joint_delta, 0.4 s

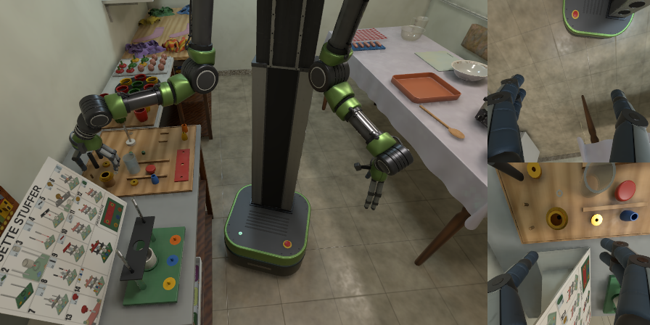R joints 42 3 91 -20 -58 -147, 404 -559 146, 1 -1 -100, -35 94 -1, 94, tips 0 -56 145, 12 55 147, -12 55 147. L joints 47 -18 90 -28 -100 -45, 170 390 24, 0 0 -100, -100 0 0, 126, tips 0 75 145, 12 -74 147, -12 -74 147. Torso joints 816. Base. Camera 906 117 809, -68 -20 -70, -26 96 -2

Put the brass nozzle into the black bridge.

R553538395459523590468t500518500i500484500m500483500 B500500500
